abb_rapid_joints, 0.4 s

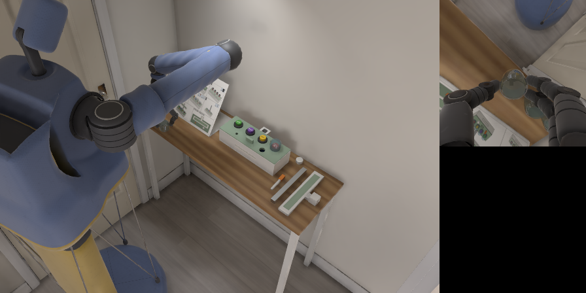R joints 90 15 -117 104 -64 -7 61, 655 32 61, 1 0 -100, -44 90 0, 48, tips 0 -36 176, 15 35 178, -15 35 178. Torso joints 825. Base. Camera -535 -935 1441, 61 33 -72, 47 -88 0
MoveAbsJ [89.9,15.2,-116.8,103.6,-63.7,-6.9,61.1], vmax, fine, tool0;
g_MoveTo 47.8;
Set_thumb [0.0,-35.5,176.4];
Set_index [15.2,35.0,177.7];
Set_middle [-15.2,34.6,177.6];
Set_torso [825.0];
Set_base [0.0,0.0,0.0];

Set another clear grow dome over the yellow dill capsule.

MoveAbsJ [93.7,24.7,-117.1,109.6,-64.6,-5.5,59.3], vmax, fine, tool0;
g_MoveTo 33.0;
Set_thumb [0.0,-28.5,174.7];
Set_index [15.2,28.9,176.3];
Set_middle [-15.2,29.4,176.5];
Set_torso [822.7];
Set_base [0.0,0.1,0.0];
